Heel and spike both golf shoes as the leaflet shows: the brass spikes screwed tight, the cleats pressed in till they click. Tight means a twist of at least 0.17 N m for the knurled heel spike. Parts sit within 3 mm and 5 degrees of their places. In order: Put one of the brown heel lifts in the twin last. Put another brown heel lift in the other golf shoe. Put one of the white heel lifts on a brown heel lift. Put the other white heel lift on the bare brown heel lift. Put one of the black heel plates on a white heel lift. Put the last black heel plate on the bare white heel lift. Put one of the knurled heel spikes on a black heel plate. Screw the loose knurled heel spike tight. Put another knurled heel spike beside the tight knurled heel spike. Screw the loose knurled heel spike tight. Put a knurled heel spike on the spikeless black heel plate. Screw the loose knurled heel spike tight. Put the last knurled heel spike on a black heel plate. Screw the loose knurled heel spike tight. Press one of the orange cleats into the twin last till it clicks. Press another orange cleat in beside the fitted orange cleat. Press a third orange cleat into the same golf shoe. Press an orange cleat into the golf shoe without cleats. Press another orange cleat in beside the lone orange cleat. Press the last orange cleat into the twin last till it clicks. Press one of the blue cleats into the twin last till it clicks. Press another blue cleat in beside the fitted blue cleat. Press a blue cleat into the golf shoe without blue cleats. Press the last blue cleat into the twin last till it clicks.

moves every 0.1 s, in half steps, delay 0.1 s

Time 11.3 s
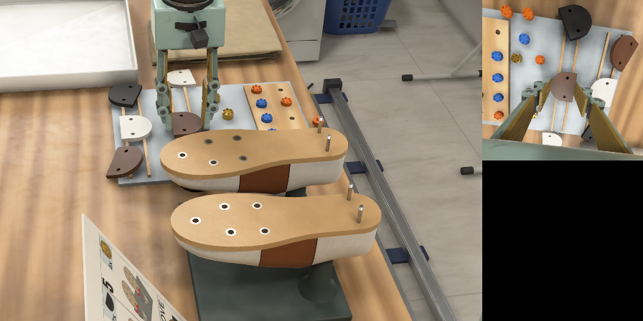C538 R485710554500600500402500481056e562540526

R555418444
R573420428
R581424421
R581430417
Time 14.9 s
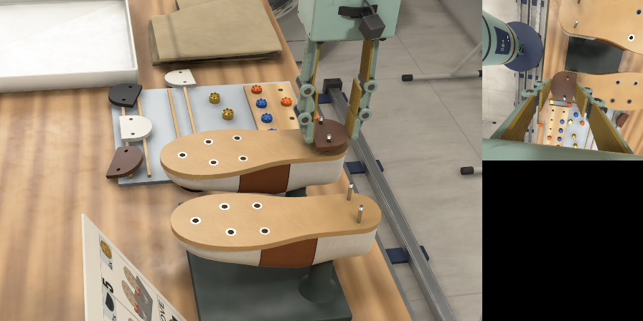C538 R543672496500600500402500481056e630508493

R500510500
R500510500
R500506500
hold
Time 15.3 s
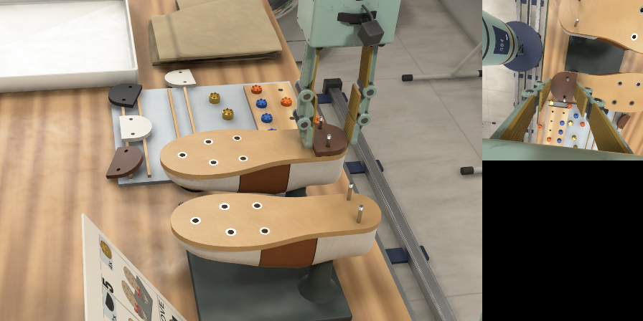C538 R543674496500600500402500481056e628508493

hold
R500502500500500500514
hold
hold
hold
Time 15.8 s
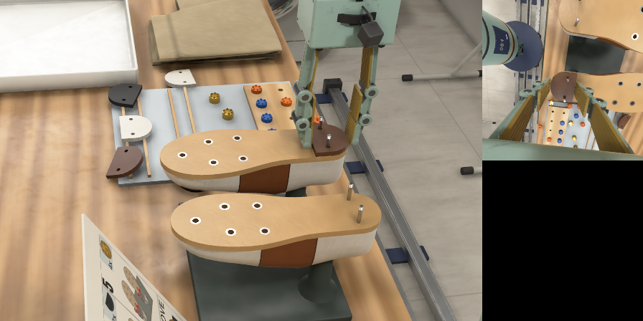C538 R543674496500600500402500481068e628508493

hold
hold
R495472503
R485444505502502499500
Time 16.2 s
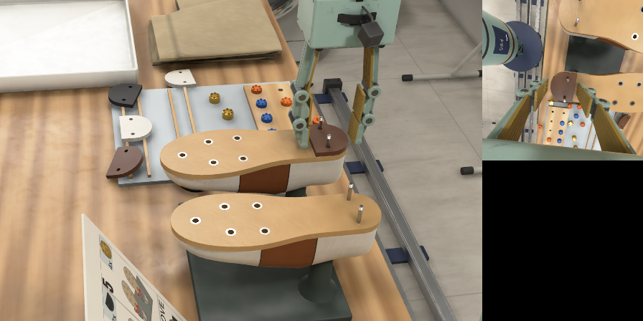C538 R543674496500600500402500481071e628508493

R452436515501506497500
R412456526501508493500
R386490537503510487500
R383516538504512485500
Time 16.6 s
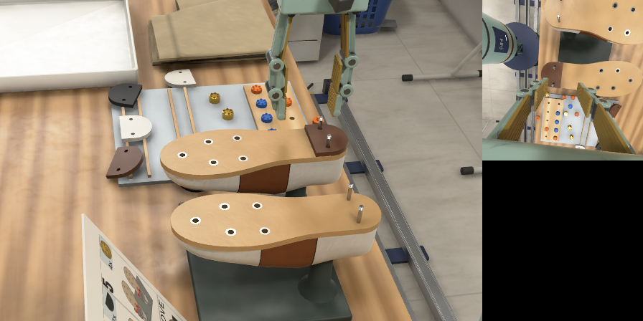C538 R530663500503600501401503485071e626508493

R384536536504514487500
R386544537505514488500
R393552536506514490500
R393558536508516489500
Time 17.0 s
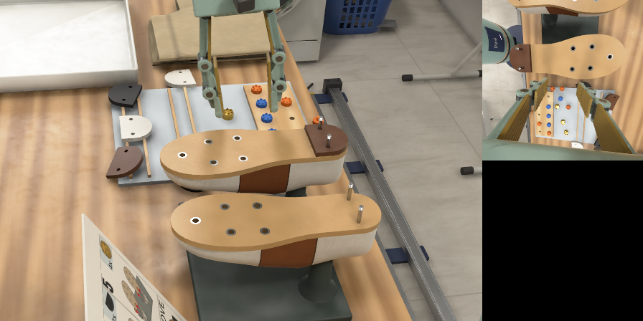C538 R507669507515599502401515495071e596517497

R396562534508516489500
R398562533509514491500
R398564533509514491500
R397564531507514492500
